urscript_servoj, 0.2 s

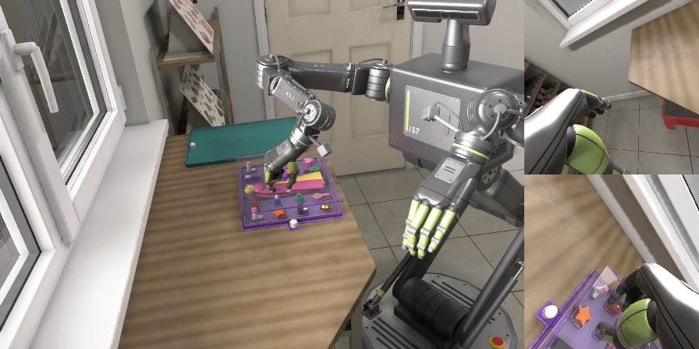R joints 103 42 -101 125 63 -102 97, 436 -196 111, -8 -20 -98, 93 -37 0, 15, tips 15 26 124, 15 69 126, 6 43 73, -10 40 66, -21 39 59. L joints 100 68 -71 117 79 -89 48, 454 289 241, 0 0 -100, -100 0 0, 96, tips 15 12 123, 21 -106 124, 4 -106 125, -13 -107 122, -28 -104 102. Torso joints 309. Base. Camera 1033 702 762, -45 -75 -49, -82 56 -11
servoj([1.7952, 0.7378, -1.7599, 2.1757, 1.0913, -1.7757, 1.7006]) # right
rq_move(215) # right
set_thumb([0.015, 0.026, 0.124]) # right
set_index([0.015, 0.069, 0.126]) # right
set_middle([0.006, 0.043, 0.073]) # right
set_ring([-0.010, 0.040, 0.066]) # right
set_little([-0.021, 0.039, 0.059]) # right
servoj([1.7524, 1.1848, -1.2463, 2.0424, 1.3713, -1.5518, 0.8305]) # left
rq_move(0) # left
set_thumb([0.015, 0.012, 0.123]) # left
set_index([0.021, -0.106, 0.124]) # left
set_middle([0.004, -0.106, 0.125]) # left
set_ring([-0.013, -0.107, 0.122]) # left
set_little([-0.028, -0.104, 0.102]) # left
set_torso([0.309])
set_base([0.000, 0.000, 0.0000])

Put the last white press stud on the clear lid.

servoj([1.8145, 0.9189, -1.7762, 2.1956, 1.0803, -1.7657, 1.7068]) # right
rq_move(208) # right
set_thumb([0.015, 0.024, 0.124]) # right
set_index([0.015, 0.069, 0.125]) # right
set_middle([0.006, 0.044, 0.074]) # right
servoj([1.7558, 1.1830, -1.2449, 2.0382, 1.3741, -1.5555, 0.8277]) # left
set_torso([0.307])
set_base([0.000, 0.000, 0.0001])
